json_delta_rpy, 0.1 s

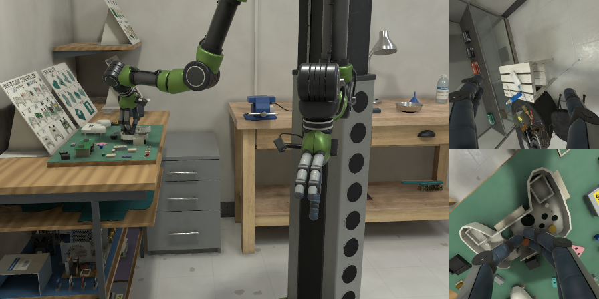R 315 -642 59, 0 0 -100, 82 57 0, 3, tips 0 -10 145, 12 6 146, -12 14 147. L 346 469 131, 43 40 -81, -60 -54 -59, 126, tips 0 75 145, 12 -74 147, -12 -74 147. Base. Camera 927 1158 474, -48 -84 -26, -87 50 -1

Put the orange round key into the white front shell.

{"right": {"grip": 0.04, "thumb": {"thumb_x": 0.0, "thumb_y": -1.6, "thumb_z": 0.0}, "index": {"index_x": 0.0, "index_y": 2.2, "index_z": -0.7}, "middle": {"middle_x": 0.0, "middle_y": 1.8, "middle_z": 0.1}}}
